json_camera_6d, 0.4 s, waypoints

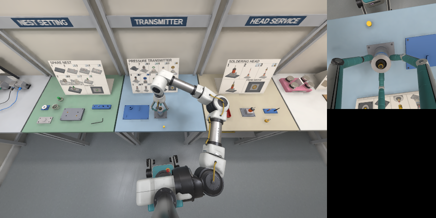R -26 -3 910, 0 44 90, -79 -54 27, 50, tips 0 -32 200, 27 15 200, -26 15 200. Base. Camera 1778, 0 -45 -90
{"arm": {"position": [-0.026, -0.003, 0.910], "rotation": [-0.608, 0.713, -0.350, -0.794, -0.543, 0.273], "gripper": 0.050, "thumb": [0.000, -0.032, 0.200], "index": [0.027, 0.015, 0.200], "middle": [-0.026, 0.015, 0.200]}, "base": [0.000, 0.000, 0.000]}

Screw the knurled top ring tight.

{"arm": {"position": [-0.027, -0.003, 0.912], "rotation": [-1.000, 0.006, 0.001, -0.005, -0.894, 0.447], "gripper": 0.032, "thumb": [0.000, -0.021, 0.197], "index": [0.013, 0.008, 0.196], "middle": [-0.012, 0.007, 0.195]}, "base": [0.000, 0.000, 0.000]}
